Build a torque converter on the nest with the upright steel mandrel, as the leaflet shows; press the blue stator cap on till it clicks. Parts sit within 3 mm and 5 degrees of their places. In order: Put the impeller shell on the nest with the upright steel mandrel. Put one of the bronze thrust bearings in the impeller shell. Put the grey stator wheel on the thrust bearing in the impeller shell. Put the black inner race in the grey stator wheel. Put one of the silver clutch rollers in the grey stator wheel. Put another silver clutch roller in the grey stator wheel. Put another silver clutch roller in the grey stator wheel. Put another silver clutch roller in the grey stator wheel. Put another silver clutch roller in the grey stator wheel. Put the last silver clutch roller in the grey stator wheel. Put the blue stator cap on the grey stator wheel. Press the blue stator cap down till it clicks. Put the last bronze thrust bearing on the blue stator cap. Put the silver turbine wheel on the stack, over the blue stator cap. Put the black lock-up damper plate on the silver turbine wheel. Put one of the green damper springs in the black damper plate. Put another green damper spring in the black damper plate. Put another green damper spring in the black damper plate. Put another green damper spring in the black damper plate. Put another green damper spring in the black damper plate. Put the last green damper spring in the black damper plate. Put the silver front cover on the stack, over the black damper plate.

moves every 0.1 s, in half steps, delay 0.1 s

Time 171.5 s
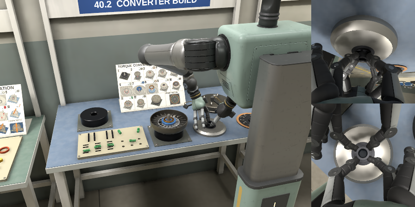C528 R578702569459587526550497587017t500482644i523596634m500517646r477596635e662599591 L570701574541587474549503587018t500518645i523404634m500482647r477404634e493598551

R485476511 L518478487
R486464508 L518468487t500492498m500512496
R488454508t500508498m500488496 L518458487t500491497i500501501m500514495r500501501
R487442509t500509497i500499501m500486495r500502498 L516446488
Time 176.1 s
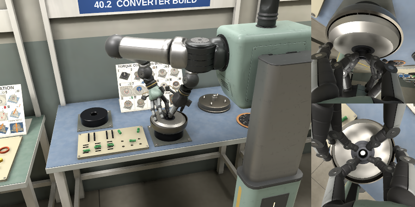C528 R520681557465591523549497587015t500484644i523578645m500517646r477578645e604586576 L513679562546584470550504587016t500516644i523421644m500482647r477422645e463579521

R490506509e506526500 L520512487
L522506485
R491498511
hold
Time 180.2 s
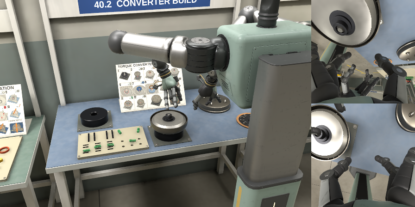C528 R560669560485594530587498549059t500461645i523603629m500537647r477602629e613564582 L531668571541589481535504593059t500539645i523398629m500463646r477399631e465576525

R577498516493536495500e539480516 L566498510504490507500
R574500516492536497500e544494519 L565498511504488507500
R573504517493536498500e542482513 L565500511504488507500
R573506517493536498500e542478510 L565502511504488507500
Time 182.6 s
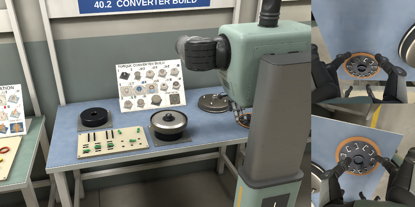C528 R653693587501600499543499409059t500461645i523603629m500537647r477602629e710581574 L609694580508600500484501599059t500539645i523398629m500463646r477399631e536593566

R559518517500530506500 L533514500501494504500
R548514513498524504500 L524512500501494504500
R525506507500514503500 L511506498
R506500500
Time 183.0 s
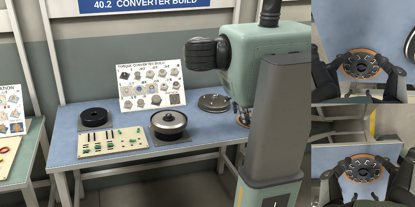C528 R665697591496600498522499402059t500461645i523603629m500537647r477602629e721582564 L616697581503600500478500598059t500539645i523398629m500463646r477399631e548596565

hold
L499498499
hold
L500498497
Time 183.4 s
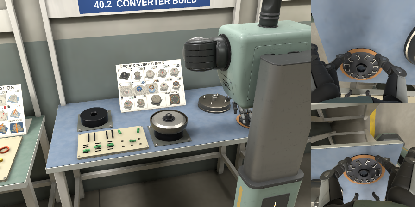C528 R665697591497600499522499402059t500461645i523603629m500537647r477602629e721582564 L616697581504600501479500598059t500539645i523398629m500463646r477399631e548596565

R497500497500502500500 L497498497
R494498497 L494498497
hold
R496498498
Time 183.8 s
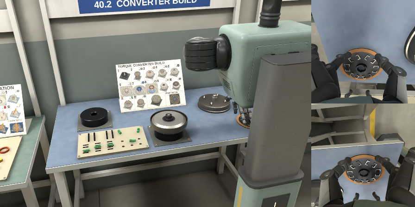C528 R665697591496600499521499402059t500461645i523603629m500537647r477602629e721583564 L616697581504600501479500598059t500539645i523398629m500463646r477399631e548596565

hold
hold
hold
L499500499
hold
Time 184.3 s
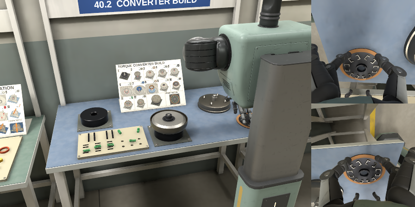C528 R664697591496600499521499402059t500461645i523603629m500537647r477602629e720583564 L616697581504600501479500598059t500539645i523398629m500463646r477399631e548596565

hold
hold
R494520500 L494520497
R489542500 L490540495
R489542500 L493540495
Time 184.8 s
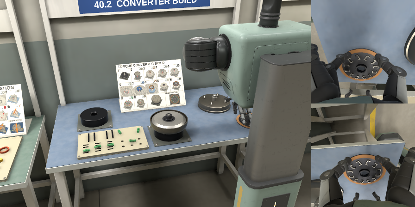C528 R664699591496600499521499402059t500461645i523603629m500537647r477602629e720584565 L616699581504600501479500598059t500539645i523398629m500463646r477399631e548597565

R494528500 L497528497
R497520497 L500522497
R499516496 L502516496
R497510497 L500508497
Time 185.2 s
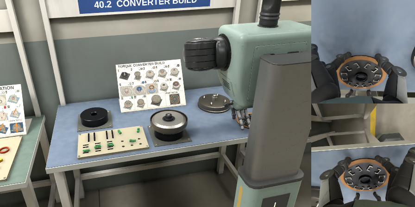C528 R663707592497600498521499402059t500461645i523603629m500537647r477602629e716588568 L615707581504600501479500598059t500539645i523398629m500463646r477399631e549602564

hold
R499502499
Lm500499501
L499502499500500500500
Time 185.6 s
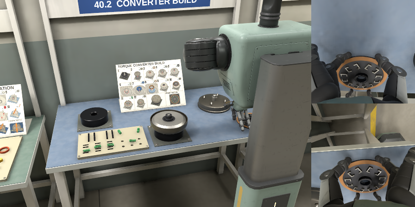C528 R663708592497600499521500402059t500461645i523603629m500537646r477602629e716588568 L615708580504600500479500598058t500539645i523398629m500463646r477399631e549602564

R494502497 L503500500
R487502495 L508502500
R483502494t500499500 L514502501
R480504494 L514504501
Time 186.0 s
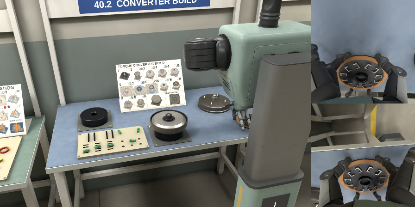C528 R662708591497600499521500402059t500461645i523603629m500538646r477602629e716588569 L616708581504600500479501598059t500539645i523398629m500462646r477399631e551602564

R480504494m500501501 L517504501
R476504492e484502515 L521504502
R471504492t500500501m500500501 L525504501
R466504493m500497500 L531504501t500499500r500498498
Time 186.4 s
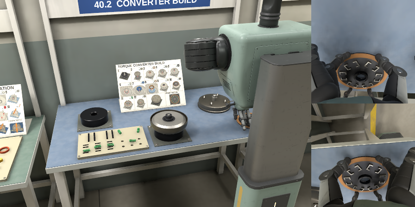C528 R660708591498600499521500402063t500459645i523603629m500540646r477602629e714588570 L618708582502600500479501598062t500540645i523398629m500460646r477399631e554602563

R468506492t500509499i500498501m500485498r500498502 L531504501t500494500i500501501m500511499r500499499
Rt500518497i500496504m500472494r500496503 Lt500487499i500503503m500522497r500502502
R469506493t500528494i500494505m500458487r500494505 Lt500479496i500505504m500535492r500504503
Rt500530493i500494505m500456486r500494505 Lt500475494i500506505m500542488r500506505
